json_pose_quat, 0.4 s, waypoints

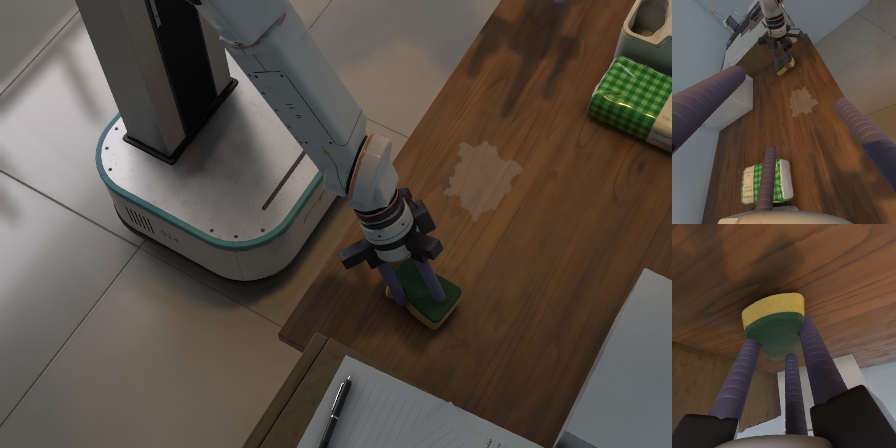R 660 -345 36, 45 -6 -89, -32 92 -23, 48. L 588 77 226, 13 -91 -39, -90 5 -42, 116. Camera 882 -871 1253, -27 40 -88, 86 51 -3
{"right": {"position": [0.660, -0.345, 0.036], "rotation": [0.223, -0.183, 0.954, -0.077], "gripper": 0.048}, "left": {"position": [0.588, 0.077, 0.226], "rotation": [0.253, 0.482, -0.680, 0.491], "gripper": 0.116}}

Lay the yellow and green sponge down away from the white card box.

{"right": {"position": [0.660, -0.352, 0.028], "rotation": [0.224, -0.183, 0.954, -0.078], "gripper": 0.046}, "left": {"position": [0.588, 0.077, 0.227], "rotation": [0.252, 0.482, -0.681, 0.491]}}
